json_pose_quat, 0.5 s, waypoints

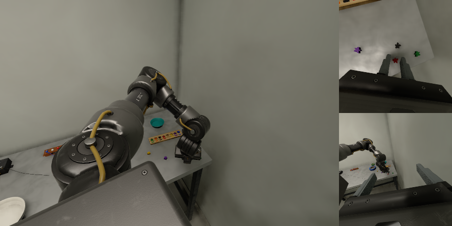R 421 -74 446, 28 94 -20, 96 -27 9, 110. L 414 445 35, 25 31 -92, 78 -62 0, 27. Camera 95 75 674, 41 69 -60, 86 -51 0
{"right": {"position": [0.421, -0.074, 0.446], "rotation": [0.354, -0.602, -0.489, -0.523], "gripper": 0.110}, "left": {"position": [0.414, 0.445, 0.035], "rotation": [0.087, -0.883, -0.424, -0.182], "gripper": 0.027}}

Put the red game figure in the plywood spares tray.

{"left": {"position": [0.415, 0.444, 0.019], "rotation": [0.086, -0.885, -0.421, -0.182]}}
